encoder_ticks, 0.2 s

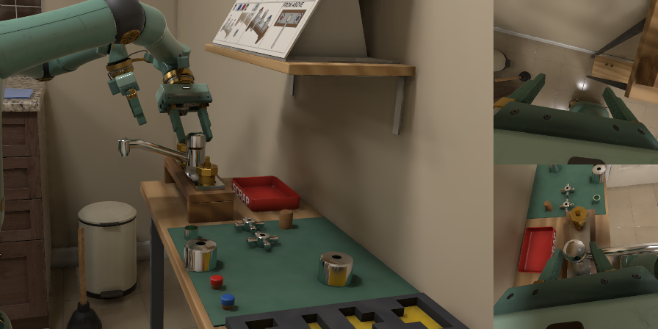R joints 124 -13 -121 65 -126 131 96, 550 -44 138, 13 -65 -74, -98 -21 1, 51. L joints 72 68 -48 129 112 -117 -88, 473 309 119, 34 0 -94, 0 -100 0, 110. Torso joints 230. Base. Camera 298 -1183 385, 30 92 -25, 95 -30 4
3456,1902,671,2783,613,3544,3143,51,2865,2825,1503,3518,3323,717,1052,110,230,0,0,2048

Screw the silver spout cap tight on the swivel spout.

3473,1941,697,2897,585,3479,3153,51,2865,2825,1503,3518,3324,716,1053,110,231,0,0,2048
